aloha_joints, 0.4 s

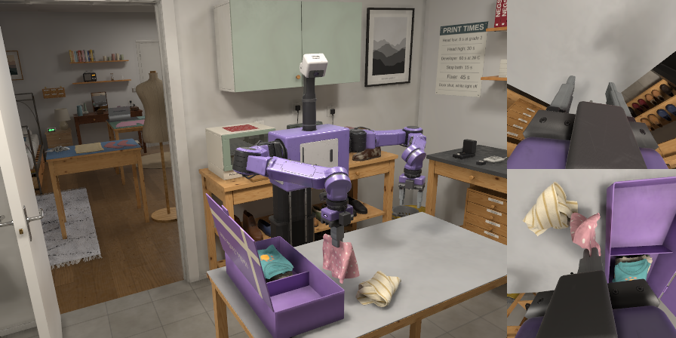R joints 105 43 71 83 -46 -99 63, 579 -242 198, 0 2 -100, 8 -100 -2, 3. L joints 90 80 87 131 -58 -106 24, 384 287 162, 0 0 -100, -87 -50 0, 60. Torso joints 812. Base. Camera 1524 -966 786, -87 40 -27, 43 90 -5
[1.566, 1.399, 1.520, 2.280, -1.018, -1.853, 0.416, 0.64, 1.834, 0.753, 1.247, 1.440, -0.810, -1.736, 1.097, 0.03, 0.812, 0.000, 0.000, 0.000]

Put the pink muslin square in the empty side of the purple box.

[1.564, 1.399, 1.518, 2.280, -1.022, -1.850, 0.414, 0.64, 1.774, 0.877, 1.263, 1.377, -0.828, -1.700, 1.015, 0.02, 0.813, 0.000, 0.000, 0.000]
